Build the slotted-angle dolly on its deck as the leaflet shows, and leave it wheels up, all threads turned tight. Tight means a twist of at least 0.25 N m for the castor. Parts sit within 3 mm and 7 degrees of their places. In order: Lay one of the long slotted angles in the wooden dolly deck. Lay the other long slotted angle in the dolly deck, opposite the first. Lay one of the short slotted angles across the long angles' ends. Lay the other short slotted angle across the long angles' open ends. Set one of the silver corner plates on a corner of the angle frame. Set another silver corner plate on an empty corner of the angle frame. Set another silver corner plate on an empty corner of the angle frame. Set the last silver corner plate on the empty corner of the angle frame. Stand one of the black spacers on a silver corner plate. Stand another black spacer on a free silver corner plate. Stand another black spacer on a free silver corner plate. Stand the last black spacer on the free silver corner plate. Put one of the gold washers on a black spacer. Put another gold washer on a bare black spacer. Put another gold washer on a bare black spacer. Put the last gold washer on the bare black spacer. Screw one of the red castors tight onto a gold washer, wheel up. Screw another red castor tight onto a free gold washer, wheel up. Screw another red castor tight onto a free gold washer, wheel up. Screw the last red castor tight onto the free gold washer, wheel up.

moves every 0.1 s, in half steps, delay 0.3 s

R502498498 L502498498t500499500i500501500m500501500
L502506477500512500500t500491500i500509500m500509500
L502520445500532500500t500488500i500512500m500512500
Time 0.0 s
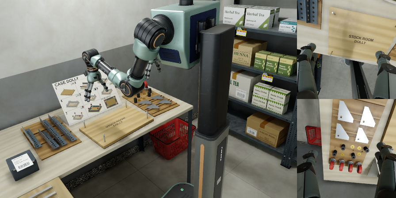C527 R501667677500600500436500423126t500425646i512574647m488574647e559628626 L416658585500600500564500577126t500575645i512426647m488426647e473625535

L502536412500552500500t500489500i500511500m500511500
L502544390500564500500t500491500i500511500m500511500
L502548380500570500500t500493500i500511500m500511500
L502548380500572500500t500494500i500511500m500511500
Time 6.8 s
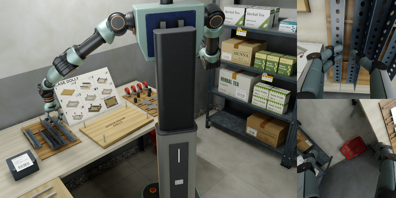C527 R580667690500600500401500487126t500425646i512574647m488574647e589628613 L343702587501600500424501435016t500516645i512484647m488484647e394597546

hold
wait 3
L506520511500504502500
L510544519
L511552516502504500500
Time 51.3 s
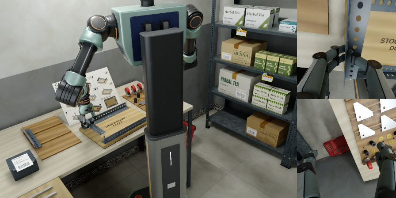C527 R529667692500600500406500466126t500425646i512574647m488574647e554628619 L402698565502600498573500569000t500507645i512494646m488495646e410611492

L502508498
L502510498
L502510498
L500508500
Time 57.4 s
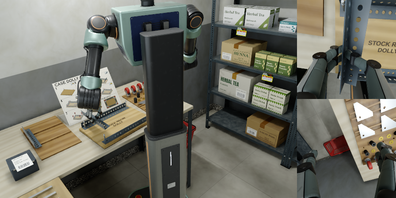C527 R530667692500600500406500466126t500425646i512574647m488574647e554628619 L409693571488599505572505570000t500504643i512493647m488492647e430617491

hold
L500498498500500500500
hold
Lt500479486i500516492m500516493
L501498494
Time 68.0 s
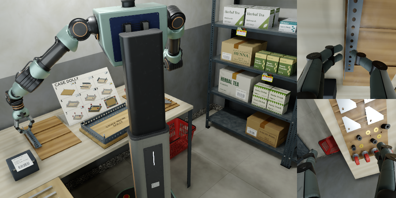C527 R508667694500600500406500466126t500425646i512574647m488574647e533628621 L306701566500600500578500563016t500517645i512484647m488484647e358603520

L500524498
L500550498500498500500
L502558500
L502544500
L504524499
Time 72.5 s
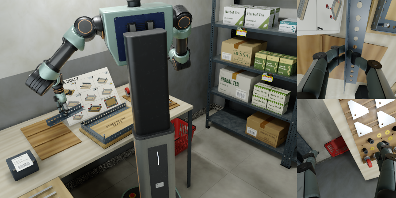C527 R531667691501600500403501474126t500425646i512574647m488574647e547628617 L362691595501600500573499432000t500507645i512495646m488495646e373606518

L493500495 B481446443
B483455452
B487464462
B492477476
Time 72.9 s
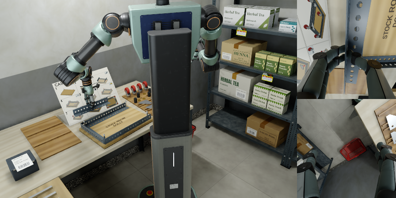C527 R583668679500600500400500491126t500425646i512574647m488574647e584628604 L401690614499600500560500420000t500507645i512495646m488495646e395606536

B497491490
hold
hold
hold
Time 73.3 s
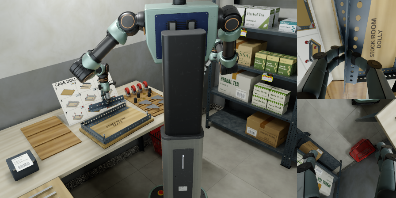C527 R611668668499600500400499501126t500425646i512574647m488574647e606628592 L422690621499600500552500414000t500507645i512495646m488495646e411606546

hold
hold
hold
hold
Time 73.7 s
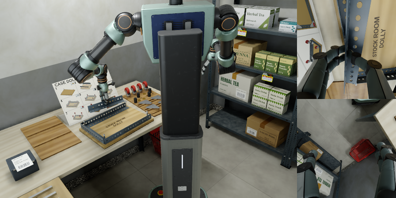C527 R607667669500600500400500501126t500425646i512574647m488574647e606628592 L419691621500600500552500415000t500507645i512495646m488495646e411606546

hold
hold
hold
L526496499500520500500
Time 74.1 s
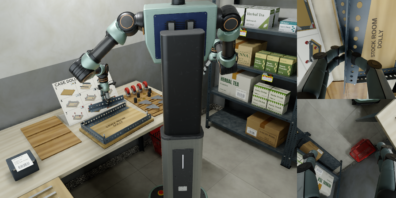C527 R609667668500600500400500501126t500425646i512574647m488574647e606628591 L421690621500600500552500414000t500507645i512495646m488495646e411606546

L555494500500544500500
L580494502500562500500
L590496502500572500500
L596498503500578500500
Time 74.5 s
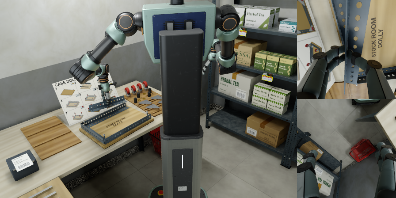C527 R608667669500600500400500501126t500425646i512574647m488574647e606628591 L423691621500600500543500410000t500507645i512495646m488495646e412607546

L594498503500580500500
L596498503500582498500
L592496503500578498500
L586496502500572500500
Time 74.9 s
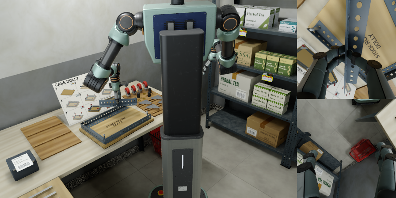C527 R608667669500600500400500501126t500425646i512574647m488574647e606628591 L442691622500600500492500400000t500507645i512495646m488495646e427620544

L573498501500562500500t500480489m500517491
L549502499500542500500
L526504499500524500500
L510504498500510500500
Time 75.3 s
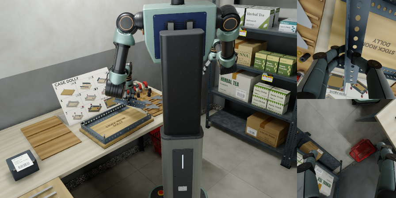C527 R609667669500600500400500501126t500425646i512574647m488574647e606628591 L462691623500600500437500422000t500507645i512495646m488495646e456633544

L506502499500506500500
hold
L502498498
hold
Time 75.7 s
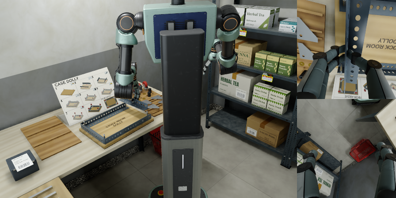C527 R609667669500600500400500501126t500425646i512574647m488574647e606628591 L466692623500600500429500430000t500507645i512495646m488495646e461634544

hold
L500498498
hold
hold
hold
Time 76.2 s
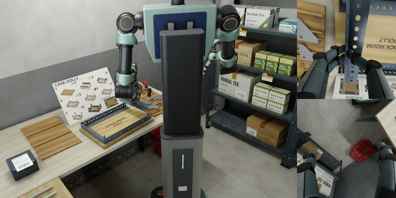C527 R609667669500600500400500501126t500425646i512574647m488574647e606628591 L466692623500600500428500430000t500507645i512495646m488495646e462634544

L514504512502502500500
L525512524502504500500
L527514527500506500500
L522512520500504502500
L512510510
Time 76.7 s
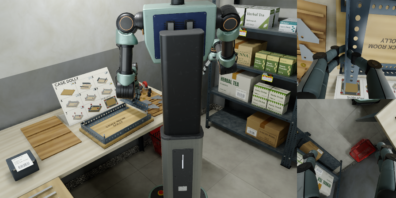C527 R609667668500600500400500501126t500425646i512574647m488574647e606628591 L468693625500600500428500431000t500507645i512495646m488495646e464634545

L502510502
hold
hold
hold
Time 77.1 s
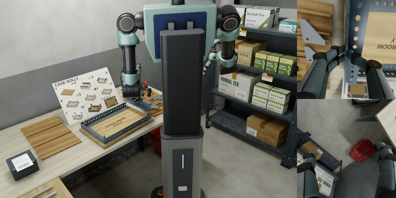C527 R609668669500600500400500501126t500425646i512574647m488574647e606628591 L472696629499600500426500433000t500507645i512495646m488495646e470636549

hold
L502498498
hold
L500500498
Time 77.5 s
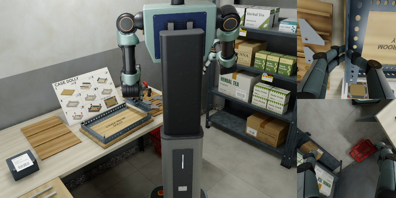C527 R609667669500600500400500501126t500425646i512574647m488574647e606628591 L472697629500600500426500433000t500507645i512495646m488495646e470636549

L500502498
L500502498
L500504498
L500506498
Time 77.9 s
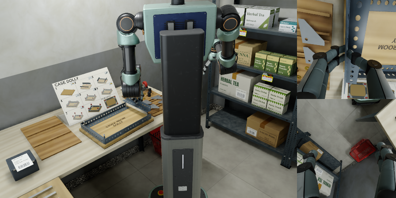C527 R609667669500600500400500501126t500425646i512574647m488574647e606628591 L472697629500600500426500433000t500507645i512495646m488495646e470636549

L500508498
L500508498
L500510498
L500510498
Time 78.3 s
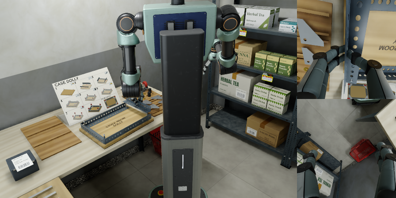C527 R609667669500600500400500501126t500425646i512574647m488574647e606628591 L472699629500600500426500433000t500507645i512495646m488495646e471636549

L500508498
L500508498
L502510498
L502508498
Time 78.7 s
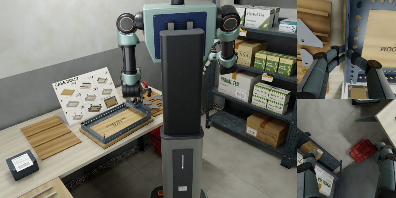C527 R609667669500600500400500501126t500425646i512574647m488574647e606628591 L472702629500600500426500433000t500507645i512495646m488495646e471636549

hold
L500498498
hold
hold
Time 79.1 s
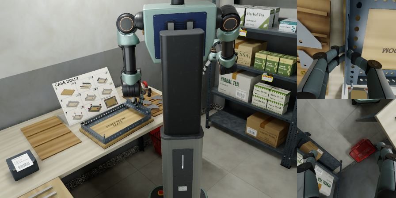C527 R609667669500600500400500501126t500425646i512574647m488574647e606628591 L472704629500600500426500433000t500507645i512495646m488495646e471636550

L500512498
L500528498
L500532498
L497526496
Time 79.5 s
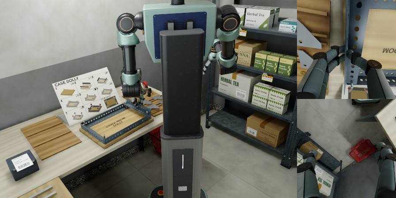C527 R609667669500600500400500501126t500425646i512574647m488574647e606628591 L472704629500600501426500433000t500507645i512495646m488495646e471636550

L497514496
hold
hold
Lt500490495i500509496m500509495
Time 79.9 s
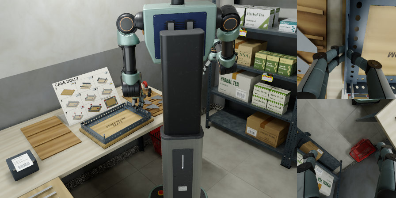C527 R609667669500600500400500501126t500425646i512574647m488574647e606628591 L471711629500600500426500433000t500507645i512495646m488495646e471636551

L500500498t500501500i500501500m500501500
Lt500502500i500499500m500499500
Lt500502500i500497500m500497500
Lt500502500i500495500m500496500
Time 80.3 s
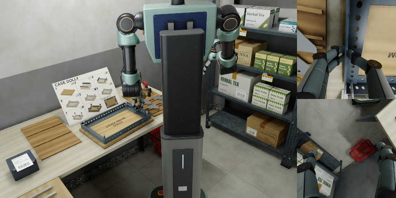C527 R609667669500600500400500501126t500425646i512574647m488574647e606628591 L471711629500600501426500433000t500507645i512494646m488495646e471636551

Lt500507500i500491500m500490500
Lt500508500i500491500
Lt500505500i500494500
hold
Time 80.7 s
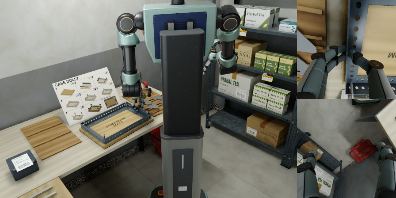C527 R609667669500600500400500501126t500425646i512574647m488574647e606628591 L471711629499600500426500433005t500512645i512490646m488491646e471636551

hold
L500488498
L500470498
L500462498
